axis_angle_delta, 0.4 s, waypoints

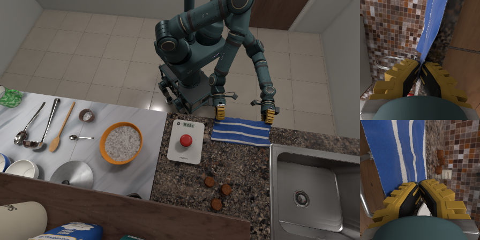R 534 -183 42, 79 -47 -39, 34 -19 92, 0. L 701 16 5, 66 -75 9, 6 -7 -100, 1. Camera 667 -504 840, -29 17 -94, 58 81 -3

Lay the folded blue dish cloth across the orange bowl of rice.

right position: -4.0 3.1 -2.0; rotation: -0.54 -0.81 -0.22 16.0; gripper: 1.4
left position: 0.0 0.0 0.0; rotation: -0.30 -0.88 0.37 0.1; gripper: 0.1
